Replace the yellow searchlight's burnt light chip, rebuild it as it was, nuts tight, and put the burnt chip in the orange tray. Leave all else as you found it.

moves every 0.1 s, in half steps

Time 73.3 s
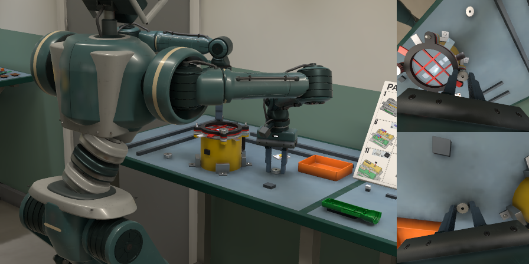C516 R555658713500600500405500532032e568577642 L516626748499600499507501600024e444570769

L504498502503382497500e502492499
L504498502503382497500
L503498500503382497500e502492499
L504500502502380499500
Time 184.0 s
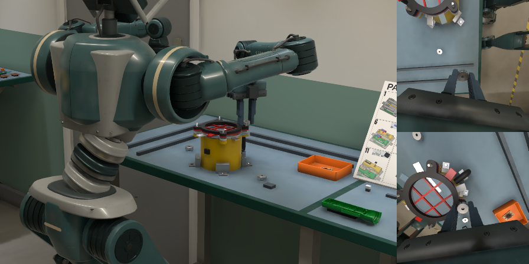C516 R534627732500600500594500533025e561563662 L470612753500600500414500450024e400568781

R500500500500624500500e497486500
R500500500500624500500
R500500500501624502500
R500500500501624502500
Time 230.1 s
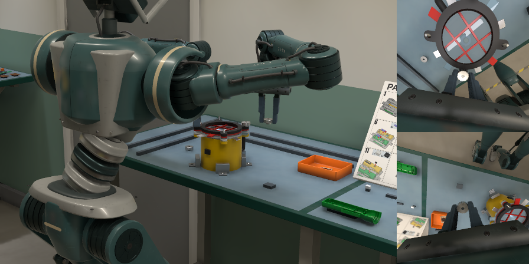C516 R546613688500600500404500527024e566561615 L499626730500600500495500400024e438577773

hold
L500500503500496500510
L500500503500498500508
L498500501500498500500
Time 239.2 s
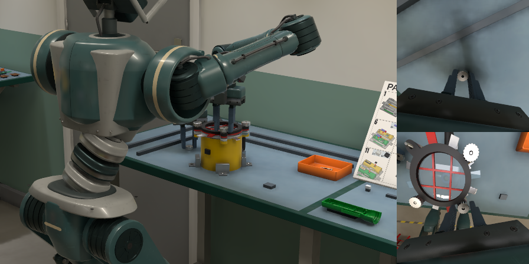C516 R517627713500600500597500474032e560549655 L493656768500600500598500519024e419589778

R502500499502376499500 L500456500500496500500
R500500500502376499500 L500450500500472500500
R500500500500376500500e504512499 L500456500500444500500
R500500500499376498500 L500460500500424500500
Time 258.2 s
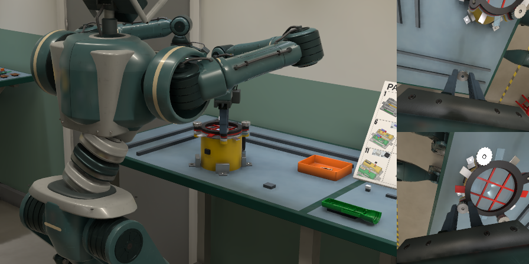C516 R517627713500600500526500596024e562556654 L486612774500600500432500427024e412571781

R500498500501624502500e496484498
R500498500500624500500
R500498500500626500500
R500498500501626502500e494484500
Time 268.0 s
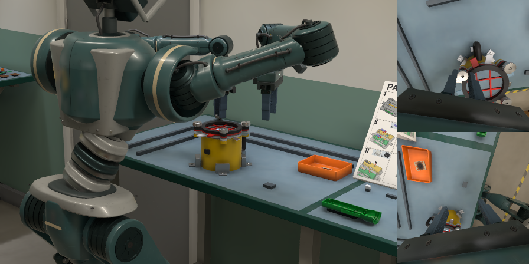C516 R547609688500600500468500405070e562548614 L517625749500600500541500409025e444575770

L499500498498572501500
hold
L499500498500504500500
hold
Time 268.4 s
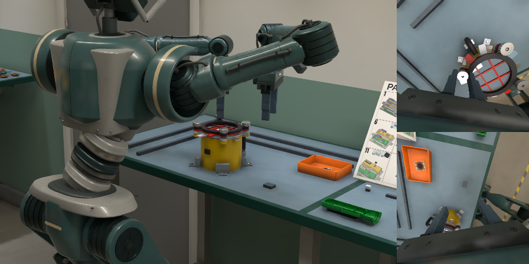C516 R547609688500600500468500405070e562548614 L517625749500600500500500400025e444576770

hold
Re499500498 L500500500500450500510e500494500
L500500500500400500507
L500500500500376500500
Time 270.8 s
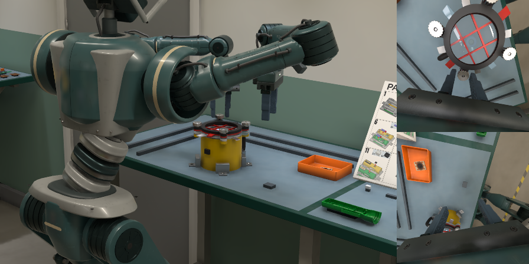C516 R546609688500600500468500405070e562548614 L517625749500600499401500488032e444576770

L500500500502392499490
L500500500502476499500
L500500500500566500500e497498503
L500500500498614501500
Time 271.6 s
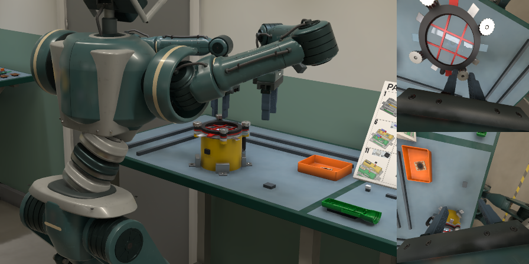C516 R547609688500600500468500405070e562547614 L516625749500600500422500562025e444575770

L500500500498624501500e501498502
L500500500498626501500
L500500500500624500500
L500500500500624500500
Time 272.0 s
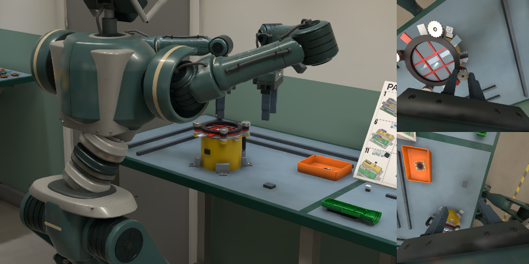C516 R547609688500600500468500405070e562547614 L516625749500600500500500600025e444576770

L500500500500626500500e501496502
L502500499501624502500
L502500499501622502500
L502500499498624501500
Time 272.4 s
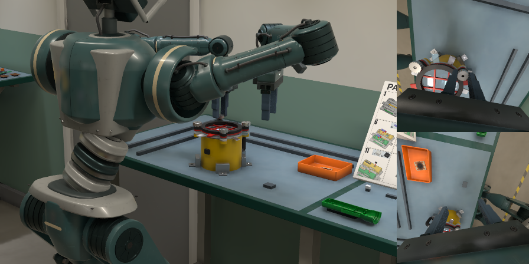C516 R546609688500600500468500405070e562547614 L516625749500600501578500562025e444575770

L500500500498624501500e498498501
L500500500498624501500
L500500500500624500500
L500500500500626500500e501498502
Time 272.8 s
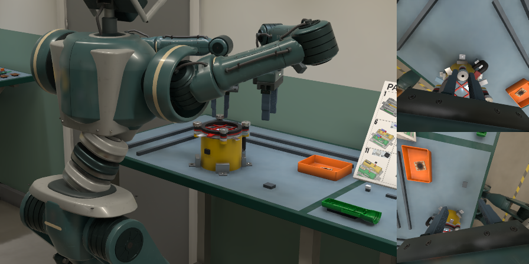C516 R547609688500600500468500405070e562547614 L517625749500600500597500478025e444576770

L500500500501624502500
L500500500501624502500
L500500500500624503500
L500500500498624501500e501498502
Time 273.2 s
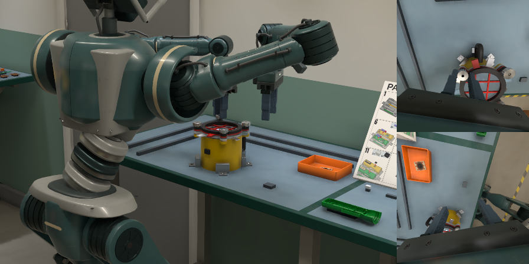C516 R547609688500600500468500405070e562547614 L517625749500600500544500410025e444576770

L500500500498618501500
L500500500500576500500
L500500500500530500500
hold
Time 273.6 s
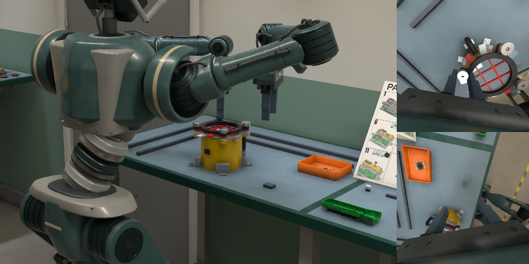C516 R547609688500600500468500405070e562547614 L517625749500600500499500400025e444575770

hold
L500500500500450500507
L500500500500400500500e498498501
L500500500502378499500
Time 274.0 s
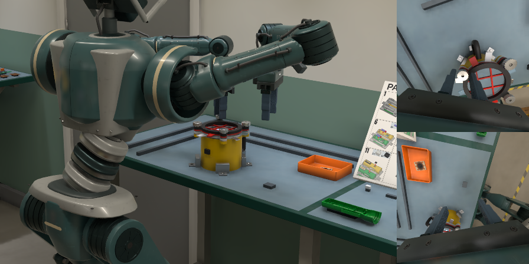C516 R547609688500600500468500405070e562547614 L517625749500600500534500406032e444575770

L500500500502376499500
L499500498500376500500e498498501
L500500500499376498500
L500500500502376499500
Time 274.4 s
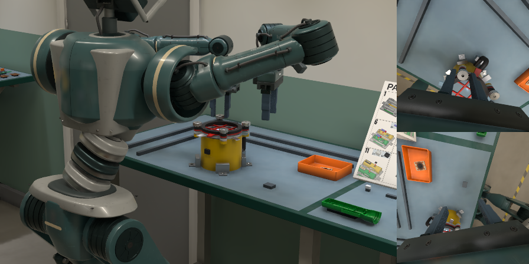C516 R547609688500600500468500405070e562547614 L517625749500600500598500478032e444575770

L500500500502376499500e503500500
L500500500500376500500
L500500500499376498500e501498502
L500500500500374500500
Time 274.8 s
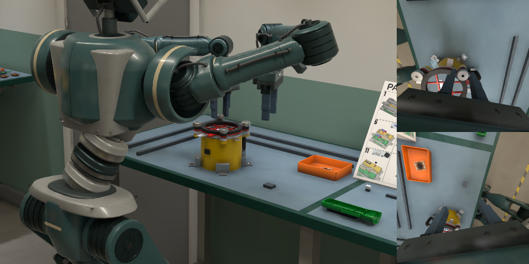C516 R546609688500600500468500405070e562548614 L517625749500600500578500563032e444575770

L500500500502376499500
L500500500502376499500e498500501
L500500500500376500500
L500500500499374498500e501498502
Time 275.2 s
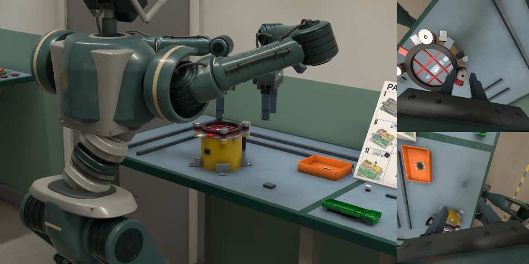C516 R546609688500600500468500405070e562548614 L517625749500600500511500599032e444575770

L500500500500376497500
L500500500502376499500
L500500500500376500500e501500502
L500500500499378498500
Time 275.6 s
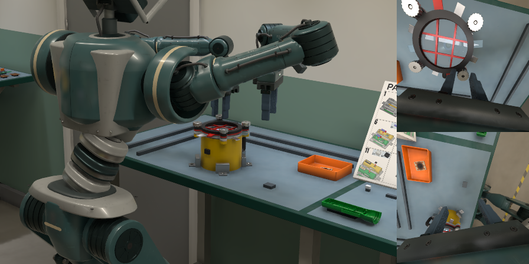C516 R547609688500600500468500405070e562548614 L517625749500600500421500562032e444576769

L500498500499376498500e500498503
L500500500500376500500
L500500500502376499500
L500500500502378499500e498500501
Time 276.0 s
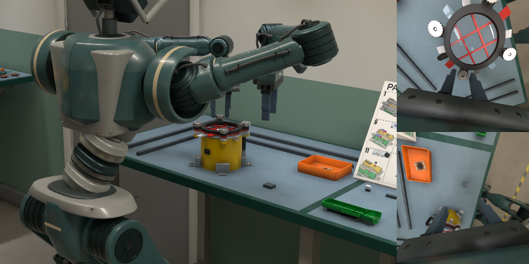C516 R547609688500600500468500405070e562548614 L517625749500600500403500477032e444576770

L500500500500392500490
L500500500500476500500
L499502498500566500500e500498503
L500500500500614500500
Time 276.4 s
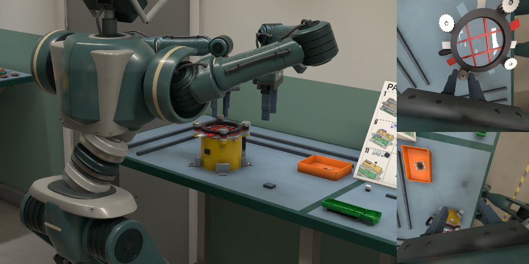C516 R547609688500600500468500405070e562548614 L517625749500600500402500478025e444576770

L500500500498624501500
L500500500498624501500e501500502
L500500500498624501500
L500500500501624502500
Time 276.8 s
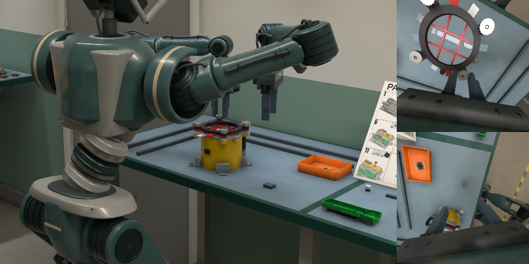C516 R547609688500600500468500405070e562548614 L517625749500600500422500563025e444576770

L500500500501624502500e501498502
L500500500500624500500
L500500500498626501500
L500500500500624503500e503496500
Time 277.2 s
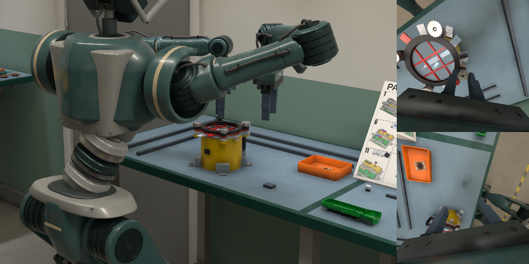C516 R547609688500600500468500405070e562548614 L517625749500600500500500600025e444576770

L500500500501624502500
L500500500500624500500
L500500500498624501500e501500502
L500500500500624503500
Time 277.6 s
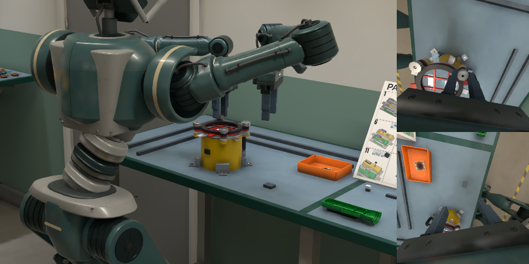C516 R546609688500600500468500405070e562548614 L517625749500600500578500562025e444576770

L500502500501626502500
L500500500500624500500e500498503
L500500500498624501500
L500500500498624501500
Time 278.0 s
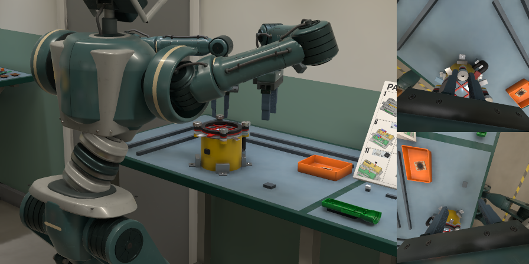C516 R547609688500600500468500405070e562547614 L517625749500600500599500489025e444575770

L500500500500624500500e501498502
L500502500500624500500
L500502500501626502500
L500500500500626503500e503498500
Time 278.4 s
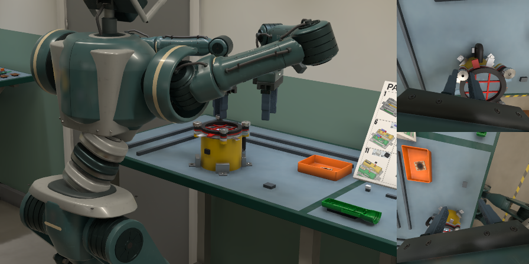C516 R546609688500600500468500405070e562547614 L517625749500600500543500410025e444575770

L500500500498616501500
L500500500500574500500
L500500500500530500500
hold
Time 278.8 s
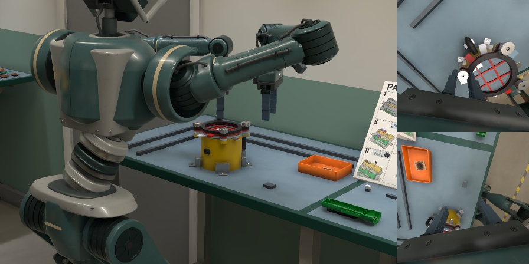C516 R547609688500600500468500405070e562547614 L517625749500600500500500400025e444575770

hold
L500500500500448500507
L500500500502400499500e498498501
L500500500502378499500
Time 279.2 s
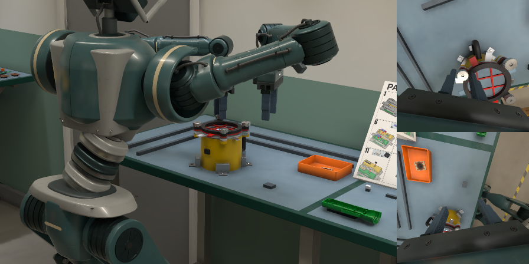C516 R547609688500600500468500405070e562547614 L517625749500600500544500410032e444575770

L500500500500376497500e498498501
L500500500499376498500
L500500500500376500500e503498500
L500500500500376500500
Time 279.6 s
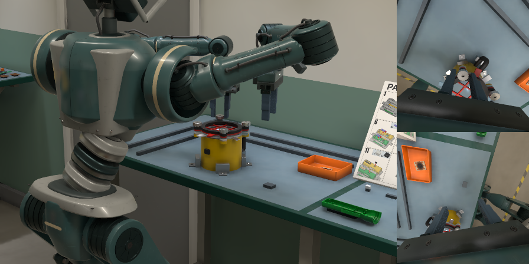C516 R546609688500600500468500405070e562547614 L517625749500600500598500478032e444575770

L500500500502376499500
L500500500502376499500e498498501
L500500500500376500500
L500500500499376498500
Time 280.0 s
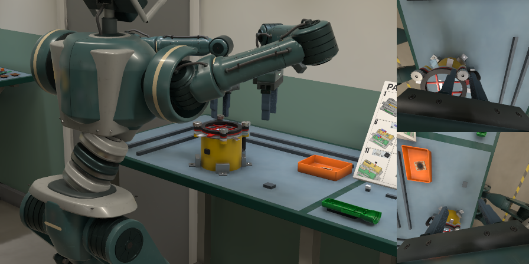C516 R547609688500600500468500405070e562547614 L517625749500600500578500563032e444575770

L500502500499378498500e498500501
L500500500502376499500
L500498500502376499500
L499500498500376500500e503500500
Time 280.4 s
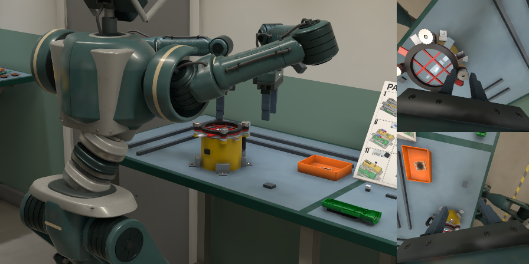C516 R547609688500600500468500405070e562547614 L517625749500600500500500600032e444576770

L500500500499376498500
L500500500499376498500
L500500500500376500500e498500501
L500500500500376500500
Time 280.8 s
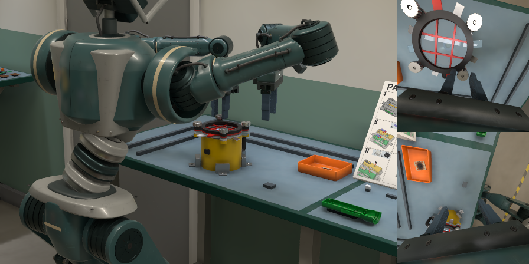C516 R546609688500600500468500405070e562548614 L516625749500600500429500571032e444576770

L500500500502376499500
L500500500502374499500e498498501
L500500500500374500500
L500500500499374498500
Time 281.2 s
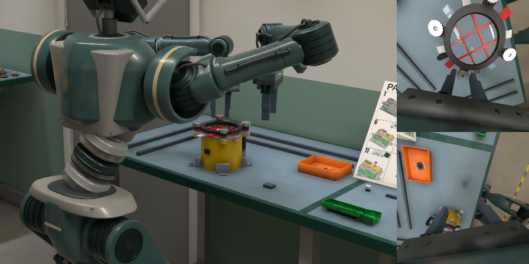C516 R547609688500600500468500405070e562548614 L517625749500600500403499476032e444576770

L500500500502394499490e498498501
L500500500500476500500
L500500500500566500500
L500500500500616500500
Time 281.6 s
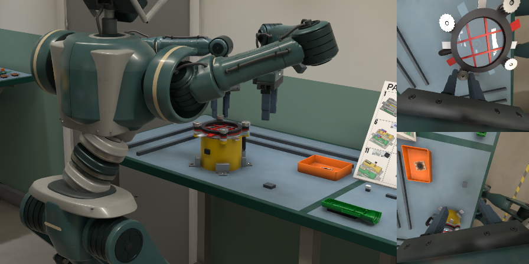C516 R547609688500600500468500405070e562548614 L516625749500600500403500478025e444576770

L500500500500626500500e501496502
L500500500498624501500
L500500500500624503500
L500500500501624502500
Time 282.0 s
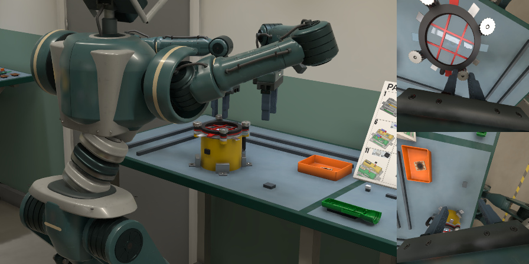C516 R547609688500600500468500405070e562548614 L517625749500600500422500563025e444576770

L500500500501626502500e498498501
L500500500498624501500
L500500500500624503500
L500500500501624502500e501496502
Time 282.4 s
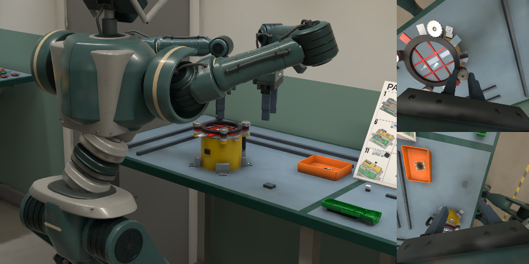C516 R547609688500600500468500405070e562548614 L517625749500600500501500600025e444576770

L500500500500624500500
L500500500500624500500
L500500500500624500500e501498502
L500500500501624502500
